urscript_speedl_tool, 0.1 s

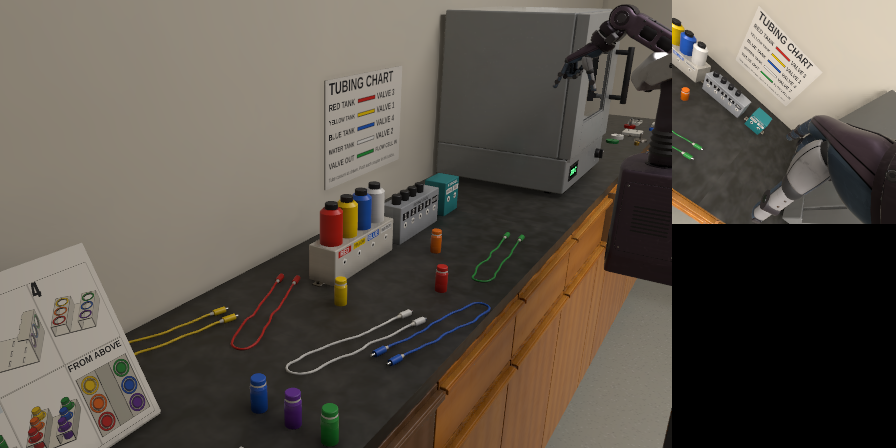R 635 247 1724, 0 100 0, -83 0 56, 61, tips 13 -11 103, 13 89 104, 5 37 63, -8 34 56, -18 32 50. Base. Camera 653, 0 35 94, 100 -1 0

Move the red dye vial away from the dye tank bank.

speedl(in_tool([-0.014, 0.005, 0.015, 0.00, 0.00, 0.00]), a=5)
rq_move(62)
set_thumb([0.000, 0.000, 0.000])
set_index([0.000, 0.000, 0.000])
set_middle([0.000, 0.000, 0.000])
set_ring([0.000, 0.000, 0.000])
set_little([0.000, 0.000, 0.000])
set_base([0.000, 0.000, 0.00])
